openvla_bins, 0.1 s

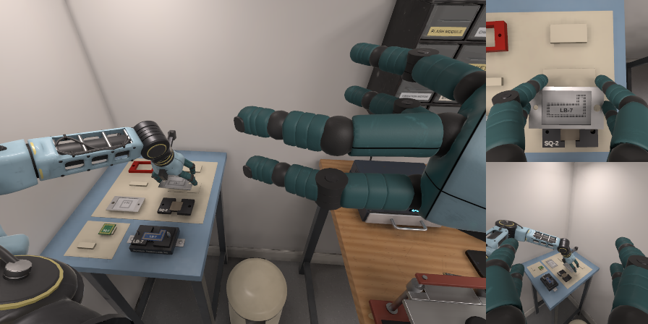R 58 -42 180, -68 -39 62, 72 -51 47, 112, tips 19 -66 131, 19 66 131, -19 66 131, -19 -66 131. L -202 42 741, 3 41 91, 100 7 -7, 57, tips 19 42 134, 19 -31 135, -19 -56 133, -19 55 133. Base. Camera 582, 0 -77 -64

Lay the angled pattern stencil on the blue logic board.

128 128 128 128 128 128 255 128 128 128 128 128 128 128 128 128 128 128 128 124 141 113 128 127 128 128 128 128 128 128 128 128 128 128 128 128 128 128 128 128 128
